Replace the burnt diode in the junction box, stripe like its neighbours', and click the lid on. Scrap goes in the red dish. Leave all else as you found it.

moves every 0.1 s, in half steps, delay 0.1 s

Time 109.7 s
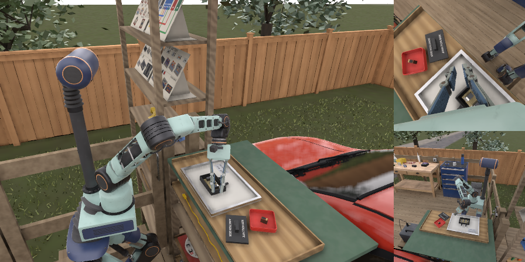C527 R523681469500587451400502505021e467600440

R504502462495448495500
R505502460495450495500
R503502458492448497500
R505502460494448497500
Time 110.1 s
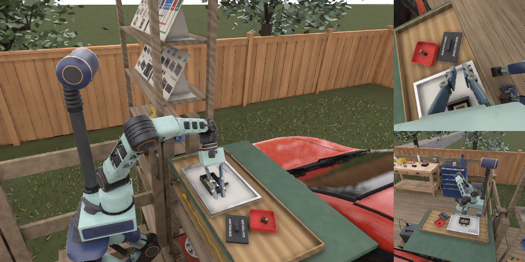C527 R523681461523584451406505465021e456595431

R505502458494448497500e436512433
R505504456494448497500e434524424
R503504456495448495500e428534419
R503504456495448495500e424544419
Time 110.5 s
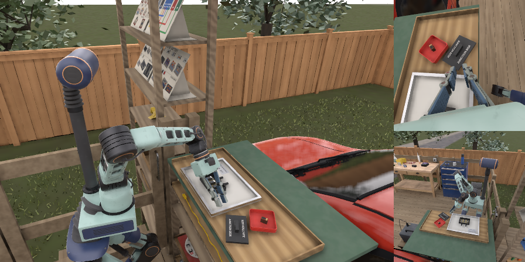C527 R524681451543581461427505431021e441598417

R503504456494448497500e420554418
R505504458494448497500e419564426
R505504458495448495500e414574429
R503504456495448495500e415580437
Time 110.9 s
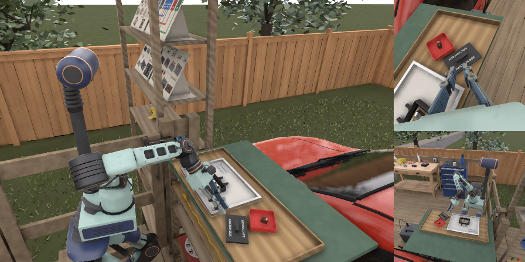C527 R525682442558578478460503408021e424609400

R502502464494456497500e430568456
R500502476494470497500e454548474
R500502486496482497500
hold
